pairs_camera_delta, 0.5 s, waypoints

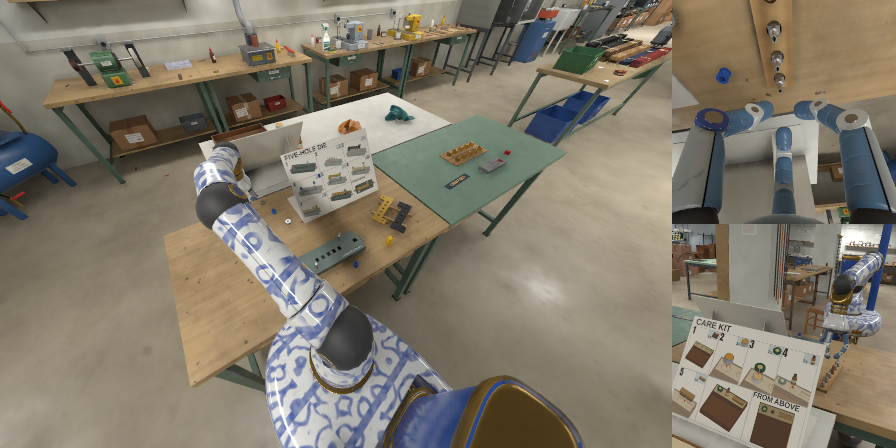R -370 -95 904, -14 48 87, -98 -20 -5, 24, tips 0 -20 145, 17 10 145, -18 10 145. Base. Camera 761, 0 -65 -76

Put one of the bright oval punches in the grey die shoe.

position x=-4 y=+12 z=+27 rotation rx=-0.3 ry=+0.0 rz=-0.1 grip=-6 thumb thumb_x=+0 thumb_y=+3 thumb_z=+0 index index_x=-4 index_y=-2 index_z=+0 middle middle_x=+4 middle_y=-2 middle_z=+0
